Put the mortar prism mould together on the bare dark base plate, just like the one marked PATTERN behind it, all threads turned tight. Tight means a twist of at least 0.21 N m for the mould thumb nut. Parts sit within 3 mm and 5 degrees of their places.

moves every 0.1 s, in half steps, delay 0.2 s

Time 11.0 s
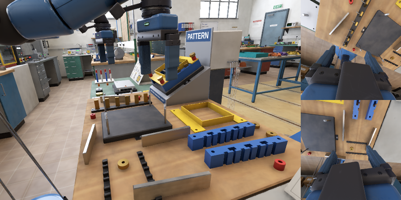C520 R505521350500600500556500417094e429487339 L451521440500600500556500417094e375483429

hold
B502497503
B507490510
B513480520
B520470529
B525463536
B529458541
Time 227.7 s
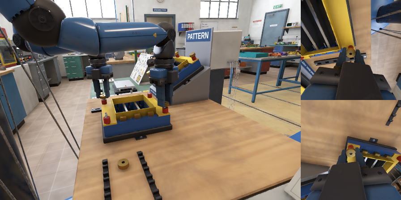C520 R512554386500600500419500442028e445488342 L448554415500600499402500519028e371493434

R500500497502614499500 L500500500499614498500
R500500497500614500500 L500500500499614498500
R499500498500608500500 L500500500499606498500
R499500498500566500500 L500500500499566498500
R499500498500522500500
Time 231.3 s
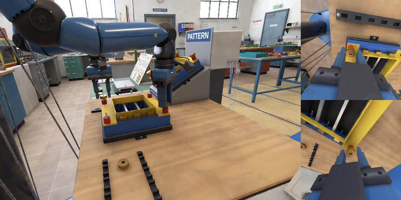C520 R512554386500600500538500593037e445488342 L449554415500600500593500536037e371493434

R500498500499434498500 L500498500500432500500
R500500500500478500500
L500500500
hold
R500498500500502500463 L500500500500500500463
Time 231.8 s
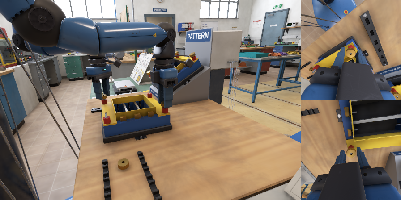C520 R512554386501600500464501593037e445488342 L448554415501600499544500590037e370493434

L500500500500502500500
R498500501500512500500 L500500500500512500500
R498500501500552500500 L500498500500552500500
R500500500500594500500 L500498500500594500500
R500500500502614499500 L500500500500612500500
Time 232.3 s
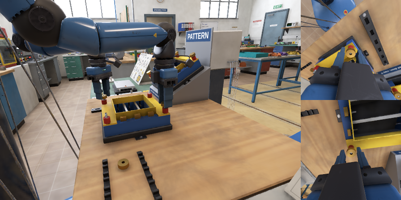C520 R512554386501600500468500595033e445488342 L449554415500600499548500588037e370493434

R500500500502618499500 L500500500502616499500
R500500500500616500500 L500500500502618499500
R500500500501616502500 L500500500500616500500
R500500500503616500500 L500500500500616500500
R500500500502616499500 L500500500500616500500
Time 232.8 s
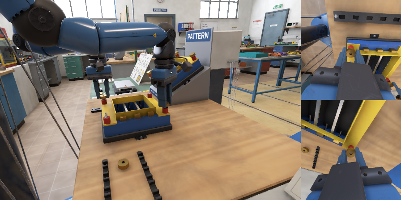C520 R512554386501600499565500576028e445488342 L449554415500600500600500505029e371493434

R500500500500616500500 L500500500499616498500
R500500500502616499500 L500500500499616498500
R500500500502618499500 L500500500502618499500
R500500500500618500500 L500500500502618499500
R500500500500616500500 L500500500500616500500
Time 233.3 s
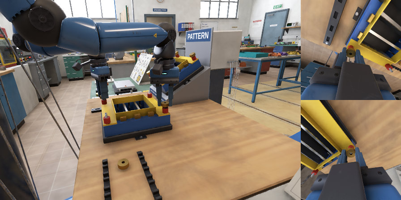C520 R512554386500600500597500475028e445488342 L449554415500600499548500412028e371493434

R500500500500616500500 L500500500500616500500
R500500500500616500500 L500500500500616500500
R500500500502618499500 L500500500500616500500
R500500500502618499500 L500500500500618497500
R502500499500616500500 L500500500500618497500
